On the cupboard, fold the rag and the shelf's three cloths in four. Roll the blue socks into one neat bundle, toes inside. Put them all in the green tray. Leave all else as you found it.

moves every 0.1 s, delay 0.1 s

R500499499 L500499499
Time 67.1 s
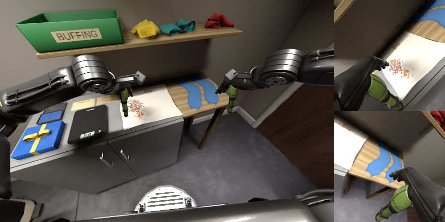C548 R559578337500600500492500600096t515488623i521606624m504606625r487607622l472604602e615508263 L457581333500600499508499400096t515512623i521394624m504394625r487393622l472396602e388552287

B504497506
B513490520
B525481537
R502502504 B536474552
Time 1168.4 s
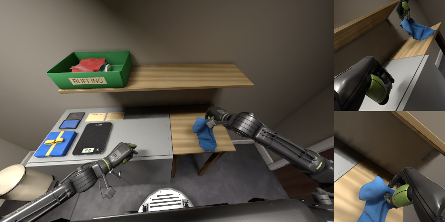C548 R554618339490597520493479598000t514537623i516556624m507545562r490543556l478542551e623589261 L461642306531587539446550432000t521456580i518453624m506457574r490460566l478462560e379594222

R499500501503500500500
R499501503505500500500
R499502504506500500500
R499503505508500501500
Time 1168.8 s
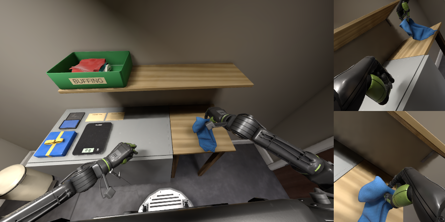C548 R554618340490597524493475597000t514538623i516556624m507545562r490543556l478542551e623590260 L461642306531587539446550432000t521456580i518453624m506457574r490460566l478462560e379594222

R498504506509500501500
R498504508511500501500
R498504509513501501500e495512490
R498505509513501501500
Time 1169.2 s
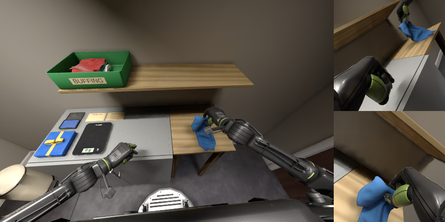C548 R554620345489591539494460591000t514538623i516556624m507545563r490543556l478542551e621594256 L461642306531587539446550433000t521456580i518453624m506457574r490460566l478462560e379594222

R497506509513500501500
R497506510514500501500
R498506510515500501500
R498506510515500501500
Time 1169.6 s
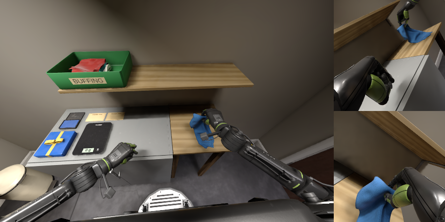C548 R553622349488583555495444583000t515538623i516556624m507545563r490543556l478542551e617601251 L461642306531587539446550433000t521456580i518453624m506457574r490460566l478462560e379594222

R498506510514500501500
R498506510513500501500
R498506510513500501500
R498505509512500501500
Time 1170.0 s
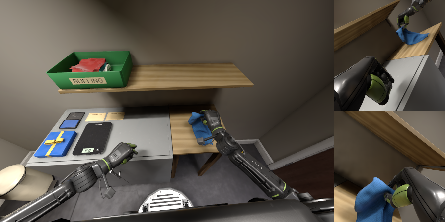C548 R552625355486568572496427568000t515538623i516557624m507545563r490543556l478542551e607612244 L461642306531587539446550433000t521456580i518453624m506457574r490460566l478462560e379594222

R498504507511500501500e465523486
R499503507509501500500e464521488
R499504505507501500500e462519489
R500502503505500500500e468514491
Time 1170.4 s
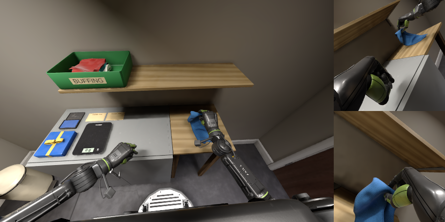C548 R551627359486556582496417556000t515538623i516557624m507545563r490543556l478542551e592623238 L461642306531587539446550433000t521456580i518453624m506457574r490460566l478462560e379594222

R500501502503500500500
hold
hold
R501499500
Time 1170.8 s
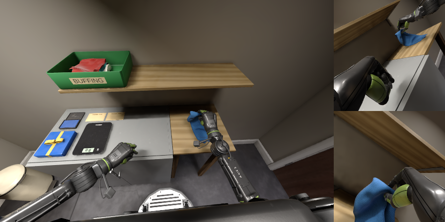C548 R551628360486553584496415553000t515538623i516557624m507545562r490543556l478542551e582627235 L461642306531587539446550433000t521456580i518453624m506457574r490460566l478462560e379594222

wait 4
R501499500
hold
R501499500
hold
hold
R500501503
R500504506
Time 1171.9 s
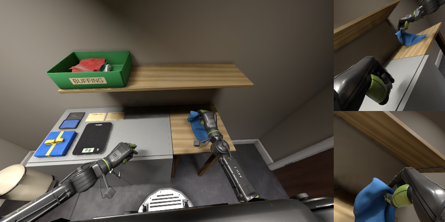C548 R551627360486553584496415553000t515538623i516557624m507545563r490543556l478542551e582627235 L461642306531587539446550433000t521456580i518453624m506457574r490460566l478462560e379594222

R500507509499500500500
R499510512
R500513513499500500500
R500513513499499500500
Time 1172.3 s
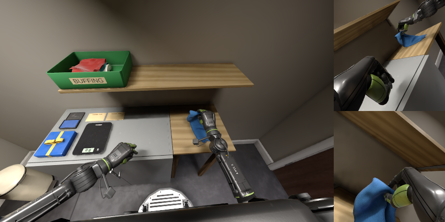C548 R551630363486553583496416553000t515538623i516557624m507545563r490543556l478542551e578629238 L461642306531587539446550433000t521456580i518453624m506457574r490460566l478462560e379594222

R500512510498499500500
R500511506498500500500
R501510502498500500500
R501508499498500500500
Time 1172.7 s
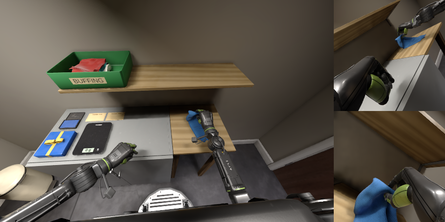C548 R550636368485555582496417555000t515538623i516557624m507545563r490543556l478542551e571630241 L461642306531587539446550432000t521456580i518453624m506457574r490460566l478462560e379594222

R500507497497500500500
R500508496496500500500
R501508496496500500500
R501508495496500500500
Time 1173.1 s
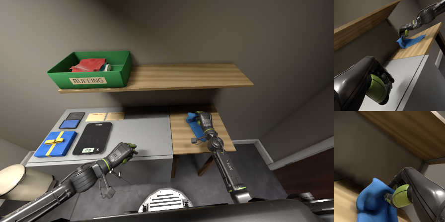C548 R550641368485559579496420559000t515538623i516557624m507545563r490543556l478542551e576629242 L461642306531587539446550433000t521456580i518453624m506457574r490460566l478462560e379594222

R501508494496499500500e524492502
R501508493495499500500e525491503
R501507494495500500500e522491503
R501506494495500500500e518491503
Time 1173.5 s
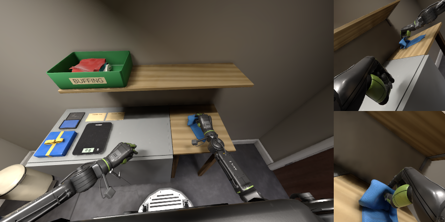C548 R550645365485564575495424565000t515538623i516557624m507545563r490543556l478542551e585626243 L461642306531587539446550433000t521456580i518453624m506457574r490460566l478462560e379594222

R501505494496500500500e516492503
R501505495496500500500
R501505495497499500500
R500503496497499500500
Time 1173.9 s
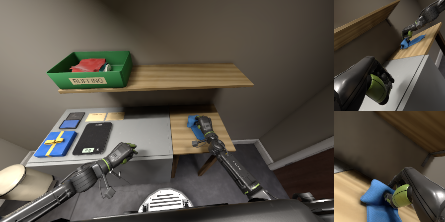C548 R551648363485569571496428570000t515538623i516556624m507545563r490543556l478542551e592623244 L461642306531587539446550433000t521456580i518453624m506457574r490460566l478462560e379594222

R500502497
R501500498499500500500
hold
R500500499
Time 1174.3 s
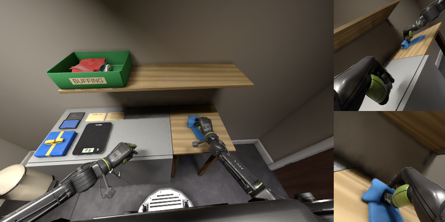C548 R551649362485571568495430571000t515538623i516556624m507545563r490543556l478542551e595621244 L461642306531587539446550433000t521456580i518453624m506457574r490460566l478462560e379594222

hold
hold
R500499501499500500500
R500499502498500500500
